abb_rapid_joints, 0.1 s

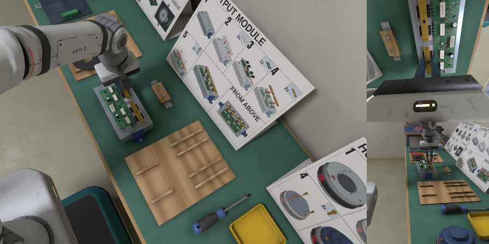R joints -32 22 103 -2 53 -57, 499 270 915, 3 -1 -100, -100 0 -3, 13. Torso joints 395. Camera 389 -139 1581, 29 29 -91, 85 -51 11
MoveAbsJ [-32.2,22.2,103.0,-1.8,53.5,-56.5], vmax, fine, tool0;
g_MoveTo 13.2;
Set_torso [394.9];

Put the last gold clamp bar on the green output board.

MoveAbsJ [-32.1,22.4,103.4,-1.9,53.0,-56.5], vmax, fine, tool0;
g_MoveTo 0.0;
